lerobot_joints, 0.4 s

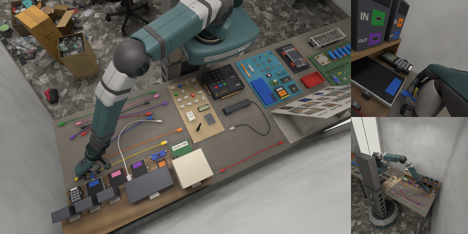R joints 70 82 66 -11 26, 327 -652 828, 30 -5 -95, 0 -100 5, 1, tips 17 34 107, 19 56 109, 7 45 63. Torso joints 801. Base. Camera 519 -355 1690, -33 18 -93, 40 92 3
{"j1.pos": 70.0, "j2.pos": 81.7, "j3.pos": 66.1, "j4.pos": -10.9, "j5.pos": 25.6, "grip.pos": 1, "thumb_x.pos": 17.1, "thumb_y.pos": 34.3, "thumb_z.pos": 106.9, "index_x.pos": 18.8, "index_y.pos": 56.4, "index_z.pos": 108.8, "middle_x.pos": 6.7, "middle_y.pos": 44.8, "middle_z.pos": 62.6, "t1.pos": 801.0, "forward.pos": 0.0, "left.pos": 0.0, "turn_left.pos": 0.0}

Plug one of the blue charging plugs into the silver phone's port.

{"j1.pos": 70.2, "j2.pos": 82.0, "j3.pos": 65.7, "j4.pos": -10.7, "j5.pos": 25.5, "grip.pos": 0, "thumb_x.pos": 20.7, "thumb_y.pos": 57.0, "thumb_z.pos": 92.3, "index_x.pos": 23.4, "index_y.pos": 34.6, "index_z.pos": 92.4, "middle_x.pos": 6.7, "middle_y.pos": 44.8, "middle_z.pos": 62.5, "t1.pos": 800.9, "forward.pos": 0.0, "left.pos": 0.0, "turn_left.pos": 0.0}
